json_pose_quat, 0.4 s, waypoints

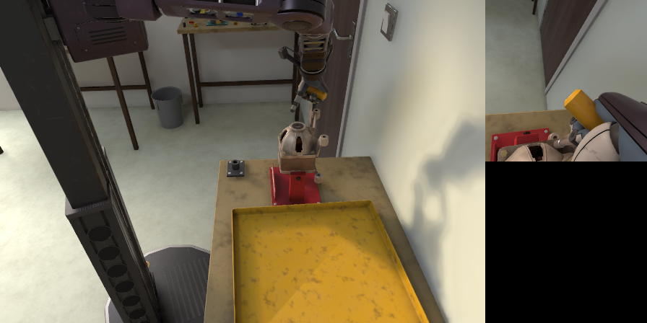R 502 -77 269, -37 -5 -93, 83 43 -35, 55, tips 11 -11 103, 18 35 55, 3 80 105, -7 30 52, -16 27 51. Base. Camera 53 -822 767, 26 74 -62, 93 -36 -4
{"arm": {"position": [0.502, -0.077, 0.269], "rotation": [0.148, -0.521, -0.832, 0.120], "gripper": 0.055, "thumb": [0.011, -0.011, 0.103], "index": [0.018, 0.035, 0.055], "middle": [0.003, 0.080, 0.105], "ring": [-0.007, 0.030, 0.052], "little": [-0.016, 0.027, 0.051]}, "base": [0.000, 0.000, 0.000]}

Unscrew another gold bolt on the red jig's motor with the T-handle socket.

{"arm": {"position": [0.509, -0.098, 0.270], "rotation": [0.085, -0.127, -0.973, 0.173], "gripper": 0.057, "thumb": [0.011, -0.010, 0.103], "index": [0.018, 0.037, 0.052], "middle": [0.004, 0.080, 0.105], "ring": [-0.007, 0.033, 0.049], "little": [-0.015, 0.027, 0.050]}}
